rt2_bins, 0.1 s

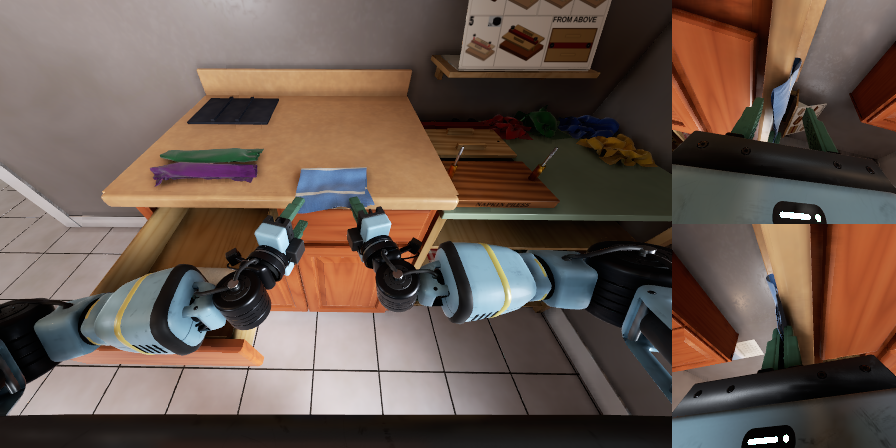R 579 -42 906, 96 29 0, 0 0 -100, 3. L 548 79 904, 95 -31 -7, 8 1 100, 56. Base. Head 0 49. Camera 209 0 1257, 66 0 -75, 0 -100 0

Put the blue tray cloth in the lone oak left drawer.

0 128 128 128 128 128 128 255 129 127 128 128 127 128 125 128 128 128 128 128
